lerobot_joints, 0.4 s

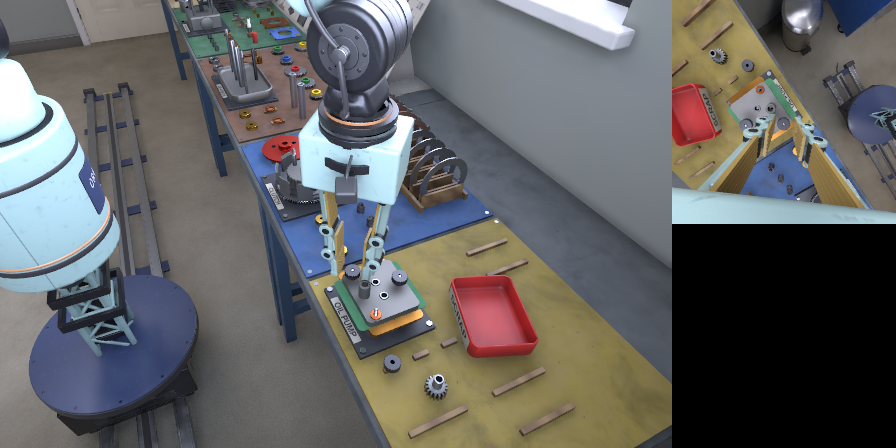R joints 48 40 106 0 34 84, 540 -557 89, 0 0 -100, -74 67 0, 35. Torso joints 152. Camera 344 -944 584, 29 66 -69, 92 -40 0
{"j1.pos": 47.6, "j2.pos": 40.3, "j3.pos": 105.6, "j4.pos": 0.4, "j5.pos": 34.0, "j6.pos": 84.3, "grip.pos": 20, "t1.pos": 152.3}

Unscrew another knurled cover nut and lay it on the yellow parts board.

{"j1.pos": 47.6, "j2.pos": 40.3, "j3.pos": 105.6, "j4.pos": 0.3, "j5.pos": 34.1, "j6.pos": 84.5, "grip.pos": 7, "t1.pos": 152.3}
